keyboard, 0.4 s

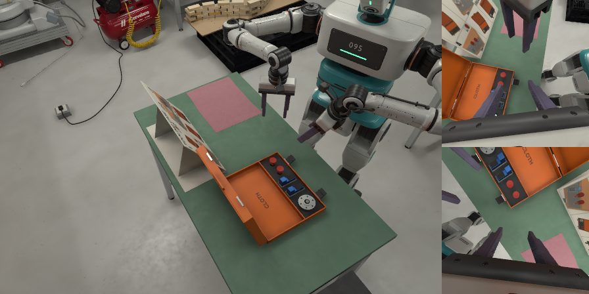R 163 895 900, 1 100 1, -98 0 18, 70. L 266 872 773, -35 89 30, 65 0 76, 70. Base. Camera 1087, -4 77 64, 100 5 0

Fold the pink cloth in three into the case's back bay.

R> a1 B -89 9 -11.7
